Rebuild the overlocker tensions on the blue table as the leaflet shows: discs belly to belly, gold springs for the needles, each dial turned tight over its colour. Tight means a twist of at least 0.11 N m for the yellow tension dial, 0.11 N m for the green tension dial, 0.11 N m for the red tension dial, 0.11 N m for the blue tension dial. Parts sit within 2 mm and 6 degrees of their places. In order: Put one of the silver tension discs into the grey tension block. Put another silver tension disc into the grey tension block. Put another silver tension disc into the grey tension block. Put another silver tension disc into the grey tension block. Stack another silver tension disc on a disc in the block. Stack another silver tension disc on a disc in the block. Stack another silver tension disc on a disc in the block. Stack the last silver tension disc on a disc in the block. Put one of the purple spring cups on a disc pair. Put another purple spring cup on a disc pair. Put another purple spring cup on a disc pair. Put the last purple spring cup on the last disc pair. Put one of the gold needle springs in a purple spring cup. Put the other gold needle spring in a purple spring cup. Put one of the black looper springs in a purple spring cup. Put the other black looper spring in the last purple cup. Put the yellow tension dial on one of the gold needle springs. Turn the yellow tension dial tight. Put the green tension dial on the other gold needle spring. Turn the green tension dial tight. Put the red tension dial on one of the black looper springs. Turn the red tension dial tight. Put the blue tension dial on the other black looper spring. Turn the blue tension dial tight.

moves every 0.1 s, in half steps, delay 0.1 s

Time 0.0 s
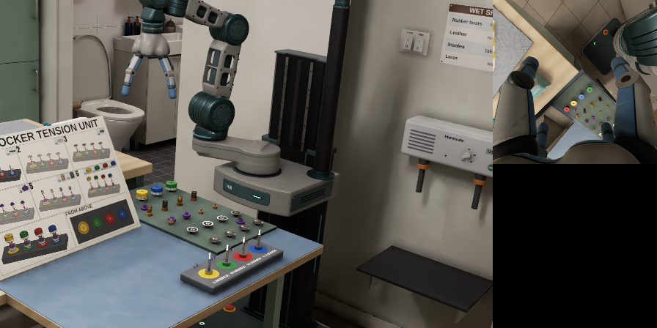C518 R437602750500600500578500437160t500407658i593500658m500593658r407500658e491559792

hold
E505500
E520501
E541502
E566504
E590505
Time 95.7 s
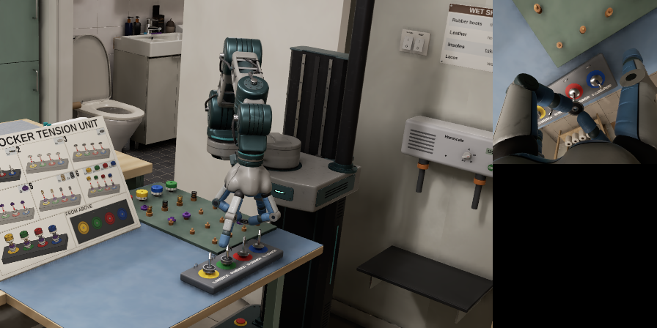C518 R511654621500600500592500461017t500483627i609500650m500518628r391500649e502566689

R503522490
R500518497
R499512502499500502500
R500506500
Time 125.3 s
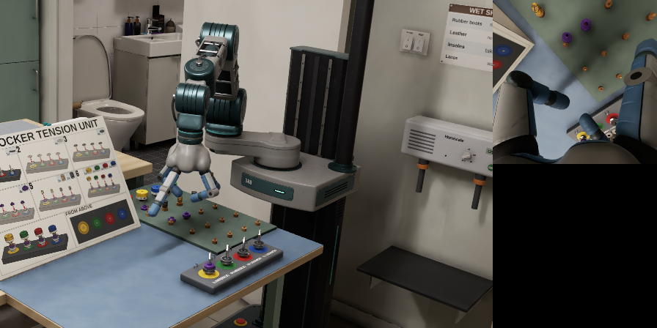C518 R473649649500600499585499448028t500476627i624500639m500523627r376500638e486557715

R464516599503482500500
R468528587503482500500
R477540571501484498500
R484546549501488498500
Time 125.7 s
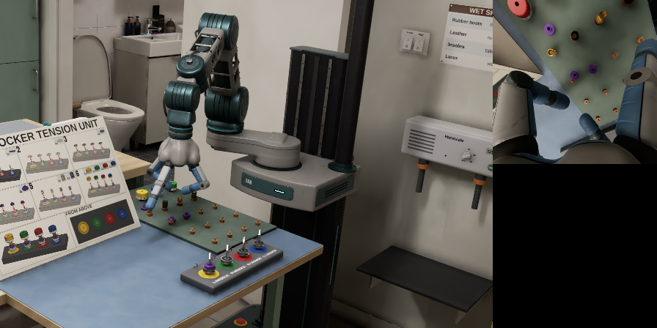C518 R466655667500600499591500459028t500476627i624500639m500523627r376500638e485554727

R490544528502492501500
R496538512502494501500
R499528502
R500518500
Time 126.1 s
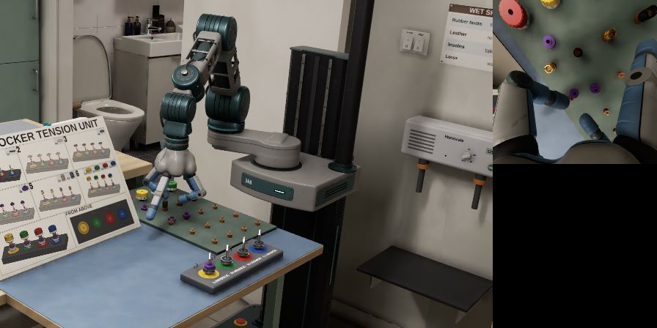C518 R465662670500600500593500464028t500476627i624500639m500523627r376500638e483556726

R500512500
R500506500
hold
hold
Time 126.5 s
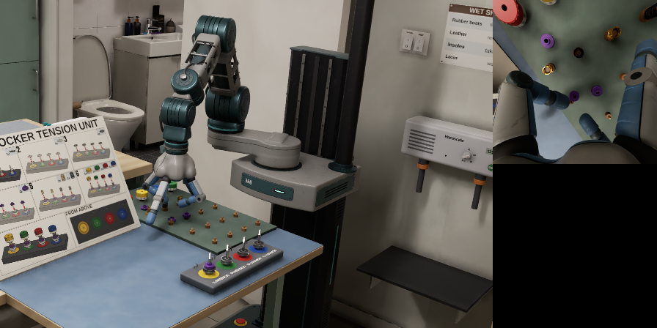C518 R465664670500600500593500464028t500476627i624500639m500523627r376500638e483556725

R500500500
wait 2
R500512500
R500524500
R500534500
R500536500e494520488
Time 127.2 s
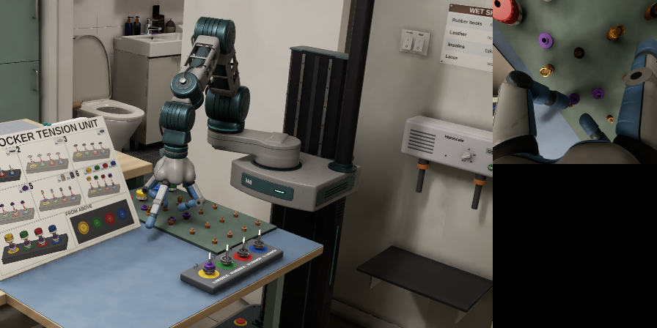C518 R465669670500600500593500464028t500476627i624500639m500523627r376500638e482558723

R500530500
R500520500
hold
hold
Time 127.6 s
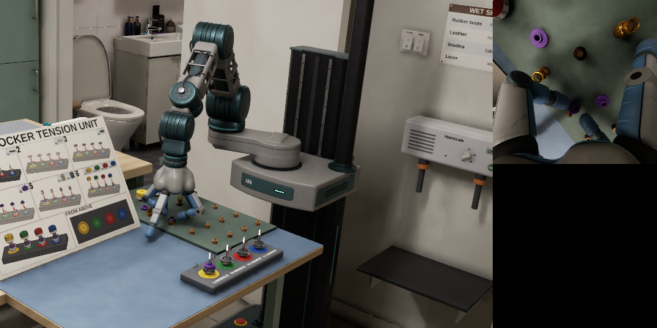C518 R465673670500600500593500464028t500476627i624500639m500523627r376500638e482560722

R500500500
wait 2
Rt500505500m500495500
hold
Rt500505500m500495500
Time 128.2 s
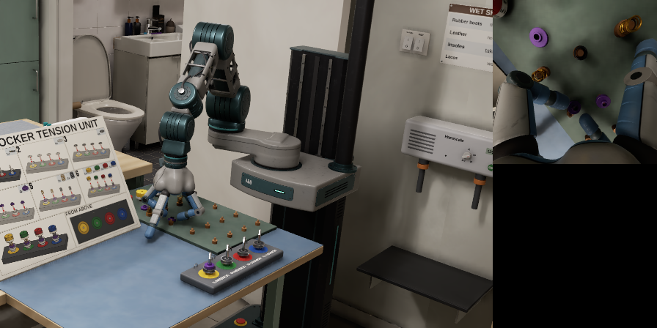C518 R465673670500600500593500464024t500478627i624500639m500521627r376500638e482560722

Rt500505500m500495500
Rt500505500m500495500
Rt500505500m500495500
Rt500505500m500495500
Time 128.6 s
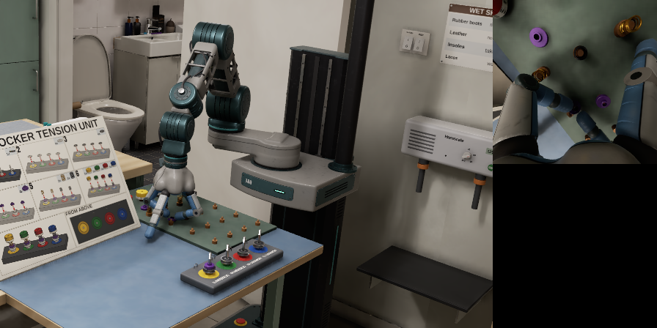C518 R465673670500600500593500464012t500485627i624500639m500515627r376500638e482560722

Rt500505500m500495500
Rt500501500m500497500
Rt500501498i499500501m500497497r501500501
Ri497500503m500497496r503500503
